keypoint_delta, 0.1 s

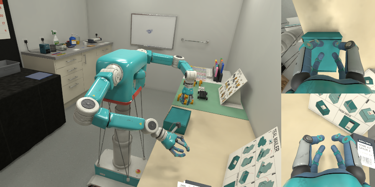R 244 592 669, 84 53 -9, -38 46 -81, 29, tips 0 -22 123, 21 0 123, 0 21 123, -21 0 123. L 373 594 1191, 0 100 1, 93 0 37, 36, tips 0 25 123, 25 0 123, 0 -25 123, -25 0 123. Base. Camera 1511, 2 41 91, 100 -5 0

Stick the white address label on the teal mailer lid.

R472513463514469485510477480t500501500i501500500m500501500r499500500 L504500497503501501495501498t500501500i501500500m500499500r499500500 B500500500
